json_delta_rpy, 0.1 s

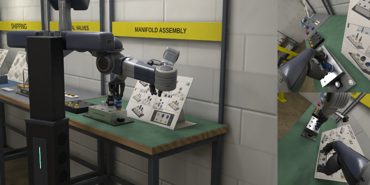R 374 -315 199, -1 0 -100, 59 81 0, 43, tips 15 18 124, 24 75 125, 6 76 125, -10 40 66, -22 39 59. L 455 -41 139, 0 0 -100, -48 -87 0, 17, tips 16 -31 123, 23 -64 125, 6 -63 125, -10 -40 64, -21 -39 57. Base. Camera -1443 -1138 571, 88 45 -18, 45 -89 0

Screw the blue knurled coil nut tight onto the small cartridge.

{"right": {"grip": 0.44}, "left": {"rotation": {"roll": -0.2, "pitch": -0.1, "yaw": -10.7}, "grip": 0.02, "thumb": {"thumb_x": -0.1, "thumb_y": -1.1, "thumb_z": 0.1}, "little": {"little_x": -0.3, "little_y": -0.1, "little_z": -1.1}}}
